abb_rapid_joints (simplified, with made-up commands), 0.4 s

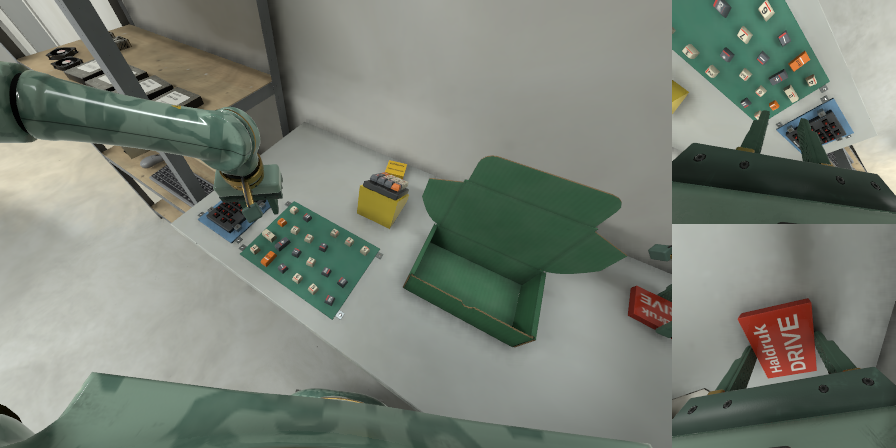R joints 62 75 -82 62 106 -79 134, 375 -658 18, -11 -15 -98, 85 -52 -2, 79. L joints 108 42 -120 112 100 -76 105, 475 201 128, 18 3 -98, -19 98 -1, 40. Torso joints 334. Base. Head 6 54. Camera 140 8 561, 58 6 -81, 11 -99 0
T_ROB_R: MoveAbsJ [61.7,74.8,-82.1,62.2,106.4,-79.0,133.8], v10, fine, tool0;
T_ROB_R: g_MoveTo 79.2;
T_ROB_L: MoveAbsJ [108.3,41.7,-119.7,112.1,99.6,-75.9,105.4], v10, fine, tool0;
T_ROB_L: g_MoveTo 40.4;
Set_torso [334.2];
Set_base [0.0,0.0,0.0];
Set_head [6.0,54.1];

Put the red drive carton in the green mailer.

T_ROB_R: MoveAbsJ [62.8,78.7,-81.6,68.8,106.1,-81.1,137.0], v80, fine, tool0;
T_ROB_R: g_MoveTo 70.0;
T_ROB_L: MoveAbsJ [108.3,41.8,-119.7,112.2,99.5,-75.9,105.4], v10, fine, tool0;
